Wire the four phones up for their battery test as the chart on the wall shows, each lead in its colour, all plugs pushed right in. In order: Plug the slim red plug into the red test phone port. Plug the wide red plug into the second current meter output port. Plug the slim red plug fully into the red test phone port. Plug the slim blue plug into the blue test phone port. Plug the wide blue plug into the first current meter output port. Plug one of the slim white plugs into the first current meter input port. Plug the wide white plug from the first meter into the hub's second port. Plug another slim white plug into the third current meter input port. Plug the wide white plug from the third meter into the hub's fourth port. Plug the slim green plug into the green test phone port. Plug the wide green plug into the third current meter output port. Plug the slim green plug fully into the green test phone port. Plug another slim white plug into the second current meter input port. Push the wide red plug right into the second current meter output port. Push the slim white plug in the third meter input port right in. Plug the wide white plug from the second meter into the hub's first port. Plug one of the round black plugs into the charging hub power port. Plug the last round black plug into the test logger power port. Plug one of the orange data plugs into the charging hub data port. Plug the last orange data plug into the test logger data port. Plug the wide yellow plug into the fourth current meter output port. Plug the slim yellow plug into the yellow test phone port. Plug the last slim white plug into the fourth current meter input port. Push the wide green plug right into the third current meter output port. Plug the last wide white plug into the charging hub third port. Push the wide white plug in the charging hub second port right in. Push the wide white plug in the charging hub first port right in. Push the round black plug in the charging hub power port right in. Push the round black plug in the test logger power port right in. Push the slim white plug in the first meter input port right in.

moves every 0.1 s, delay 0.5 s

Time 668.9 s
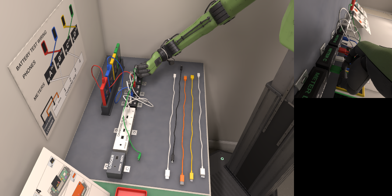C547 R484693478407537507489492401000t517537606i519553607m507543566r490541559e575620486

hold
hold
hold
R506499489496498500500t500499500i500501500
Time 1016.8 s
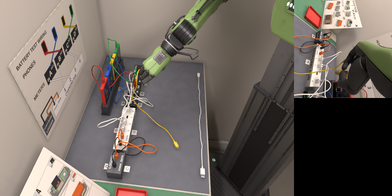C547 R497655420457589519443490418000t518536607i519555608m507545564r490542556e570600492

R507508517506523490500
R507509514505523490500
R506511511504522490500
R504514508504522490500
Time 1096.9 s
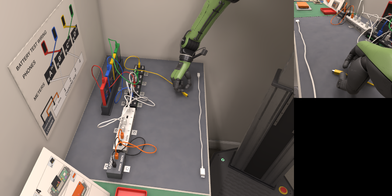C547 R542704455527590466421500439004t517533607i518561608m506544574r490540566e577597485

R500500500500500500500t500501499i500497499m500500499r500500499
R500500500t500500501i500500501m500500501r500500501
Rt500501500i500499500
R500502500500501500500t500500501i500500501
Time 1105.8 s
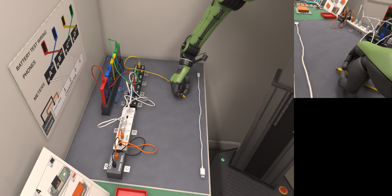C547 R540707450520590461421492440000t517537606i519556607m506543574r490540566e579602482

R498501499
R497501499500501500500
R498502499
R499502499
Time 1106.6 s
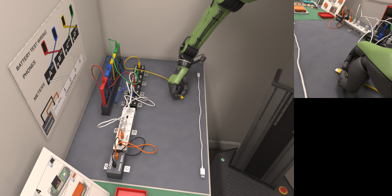C547 R537707449519590461419492442000t518537606i518557608m506543574r490540566e578603481

Rt498491502
hold
Rt499495500
R501501500500501500500
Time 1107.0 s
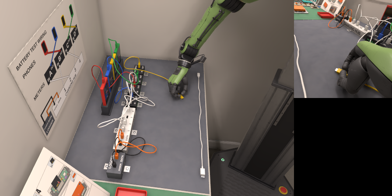C547 R537707449519590461419492442000t518537605i518557608m506543574r490540566e578604481

R501503500500502500500t499498500
R501505500500502500500t499500500
R500505500500502500500
R500505499500502500500t498500502
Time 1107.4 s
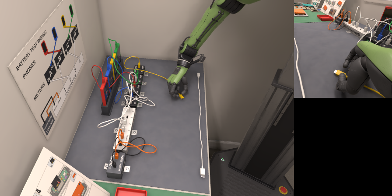C547 R537707449519589458419490442008t517530607i518563608m506543574r490540566e578605480

R500505499
hold
Rt496497505
hold
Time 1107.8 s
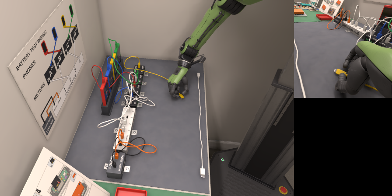C547 R537708449518589457418490444008t519530604i518563608m506543574r490540566e579605479

R500502499t495496506
R499501499500499500500t495495506
R499499499t494495506
R499498499500498500500t494494505
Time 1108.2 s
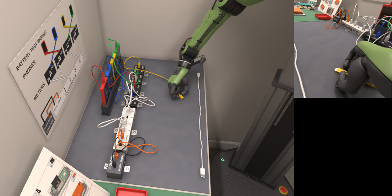C547 R537708449518589457417490445005t519533602i518563608m506543574r490540566e579606479

R501498500499498500500t494495504
R502499501
R503501501
R503503501
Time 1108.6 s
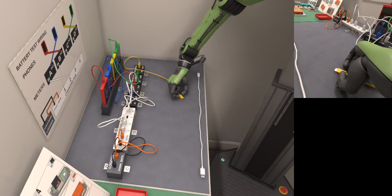C547 R537708449518589457417490444005t519533604i518563608m506543574r490540566e579606479

R502506501500502500500t498497501
R500507500
R499505499500502500500t501500500
R500503499t502502500
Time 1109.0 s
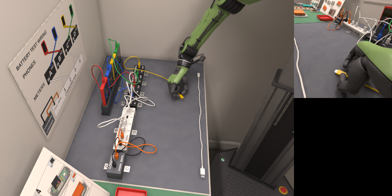C547 R537707449519588457419490443007t516531607i518563608m506543574r490540566e578605480

Rt501502500
Rt501502500
hold
hold
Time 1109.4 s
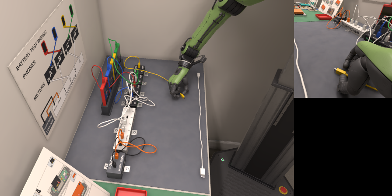C547 R538708450518588457417490445010t515528606i518563608m506543574r490540566e579606479

Rt500501501
hold
Rt500501502
hold
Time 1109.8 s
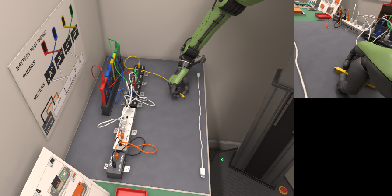C547 R538709450518589457417491445008t517530605i518563608m506543574r490540566e579606479

R500500498500499501500t500501501
R501498498500498501500
R501497498
R500497499500499500500
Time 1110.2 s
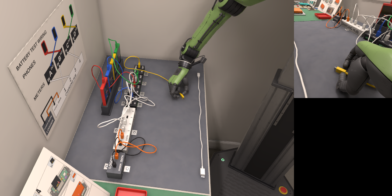C547 R538709450518589457417490445007t517531606i518563608m506543574r490540566e579607479

R499497499t500499500
R498498498
R498500498
R497500498
R497500498
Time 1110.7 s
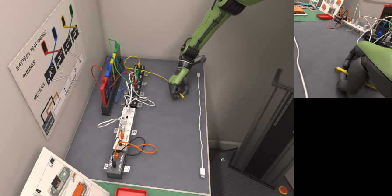C547 R538708450518589458418490444006t517532607i518563608m506543574r490540566e579606479

R498500498
R499500498
hold
hold
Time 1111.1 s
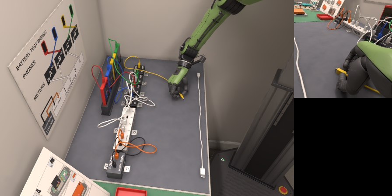C547 R537708449519589458418490443007t517531607i518563608m506543574r490540566e579605479

R500500501
R503500502
R506500504
R508500504500499500500
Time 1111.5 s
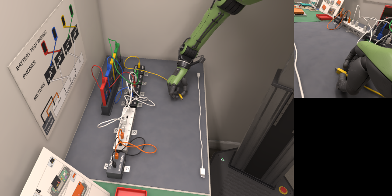C547 R536708448518589458418490444007t517531607i518563608m506543574r490540566e578605479

R507499504
R505499503500499500500
R504500503
R504500502
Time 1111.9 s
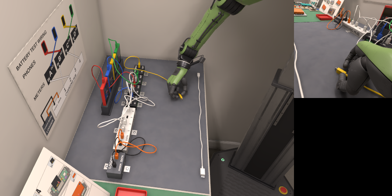C547 R536708449518589458418490443007t517531607i518563608m506543574r490540566e578605479

R504500502
R503499502
R503499502500500500500i500499499
hold
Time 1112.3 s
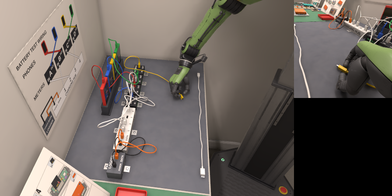C547 R539708450519589458419490442007t517531607i518563608m506543574r490540566e580605480

hold
R500500500i500499500
hold
hold
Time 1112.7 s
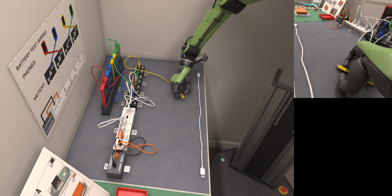C547 R540708451519589458419490442008t517531607i518564608m506543574r490540566e580605480

hold
hold
R499499498500501499500
R498499497500503497500
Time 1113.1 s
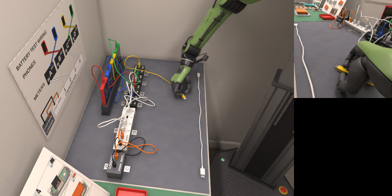C547 R541708452520589458419490442007t517531607i518563607m506543574r490540566e580605480

R498500497500505495500
R499501497500506495500
R500503498501506496500
R501505499501505497500
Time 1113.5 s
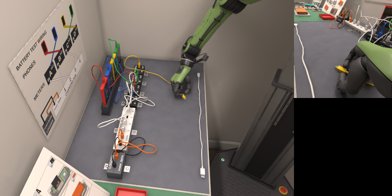C547 R541708451519589458419490442007t517531607i518562607m506543574r490540566e580605480

R501504499501504498500
hold
hold
Rt500504500i500496500
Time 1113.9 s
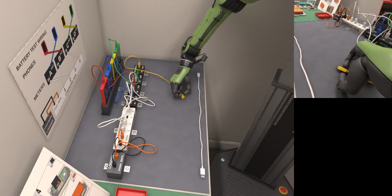C547 R540708450522587456415495447007t517531607i518562608m506543574r490540566e580604481

Rt500505500i501495500
hold
Ri501495500
Ri500495500
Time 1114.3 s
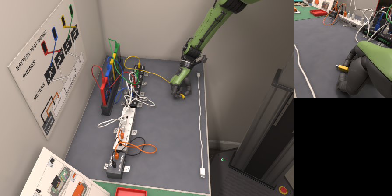C547 R540709450523587456412499452007t518531606i518562608m506543574r490540566e580605481

Rt499502500i500495500
Rt500500499i500498499
Rt500504498i501495497m500500498r500500498
Rt501508496i502491495m500500497r500500497
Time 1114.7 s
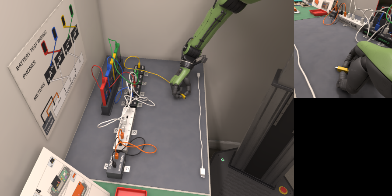C547 R540709450523587457413499452001t518535606i519558608m506543574r490540566e580605481

Rt500506497i501493496m500500497
Rt500503498i500496498m500500497r500500497
Rm500500497r500500497
Ri501496498m500500497
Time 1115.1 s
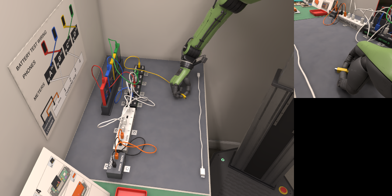C547 R540709450523587456413499452000t518535607i519555609m506543574r490540566e580605481

Rm500500497r500500497
hold
R500500500m500500497r500501497
hold
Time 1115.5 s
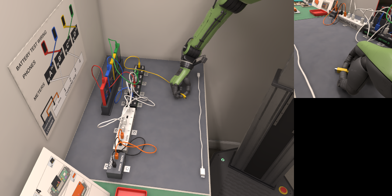C547 R540709450523587456413499452000t518535606i519554608m506543571r490540563e580605481

Rt500502499i500498499m500500499r500501500
R501500500t500501500i500499500m500500502r500499501
R501499501500499501500t500498500i500502500m500500502
R501499501500498502500t500496501i500503500r500499501
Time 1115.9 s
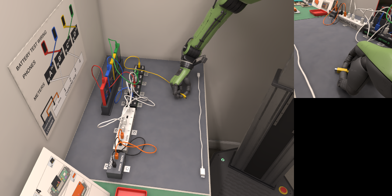C547 R540709450523587456413499452000t517535606i519554608m506543567r490541559e580605481

R500498500499497503500i500503500
R500497499499495504500t500498500i500502500
R500497500499495504500t500501500i499503500m500500502r500500502
R500497500499496504500t500502500m500500504r500500504
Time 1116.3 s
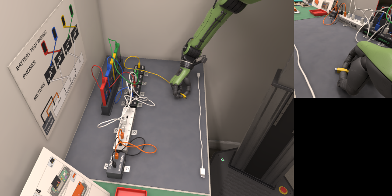C547 R540709450523587456413499451000t517535606i519555608m506543566r490541559e581605481

R500498500499497503500t500502500m500500505r500500505
Rm500500504r500500504
R501500500
Rm500500502
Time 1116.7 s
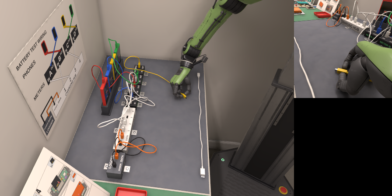C547 R540708450521588457416494446004t517531606i519558608m506543567r490540560e580605480

Rr500500501
hold
hold
R501499500500499500500
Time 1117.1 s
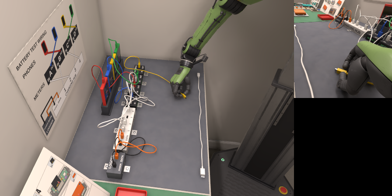C547 R540708450520588457418491444003t517533606i518560608m506543572r490540565e580605480

R502498501
R503498502500499500500
R504499502
R504499502
R504500502
R503500502500499500500
